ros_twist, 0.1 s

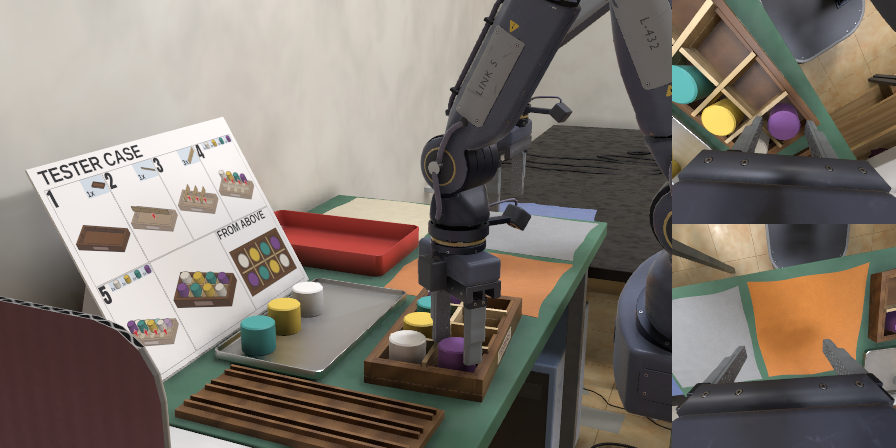R 412 -169 129, 0 0 -100, 0 100 0, 110. L 327 250 53, -1 0 -100, -80 59 1, 61. Base. Camera -7 1102 472, 48 -83 -28, -87 -50 -2

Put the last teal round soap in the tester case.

right_twist: {linear: {x: 0.000, y: 0.000, z: 0.000}, angular: {x: 0.00, y: 0.00, z: 0.00}}
right_gripper: {position: 0.110}
left_twist: {linear: {x: 0.003, y: -0.004, z: 0.103}, angular: {x: 0.00, y: 0.00, z: 0.00}}
left_gripper: {position: 0.061}
cmd_vel: {linear: {x: 0.000, y: 0.000}, angular: {z: 0.00}}
